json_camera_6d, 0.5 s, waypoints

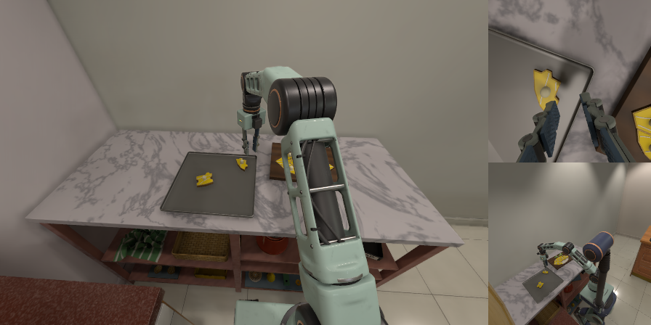R 29 -61 796, 1 74 67, 86 -35 37, 32. Base. Camera 583, 0 -74 -67
{"arm": {"position": [0.029, -0.061, 0.796], "rotation": [-0.514, -0.575, 0.637, 0.858, -0.353, 0.373], "gripper": 0.032}, "base": [0.000, 0.000, 0.000]}

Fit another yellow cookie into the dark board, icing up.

{"arm": {"position": [-0.014, -0.051, 0.808], "rotation": [-0.287, -0.649, 0.705, 0.958, -0.202, 0.203], "gripper": 0.032}, "base": [0.000, 0.000, 0.000]}
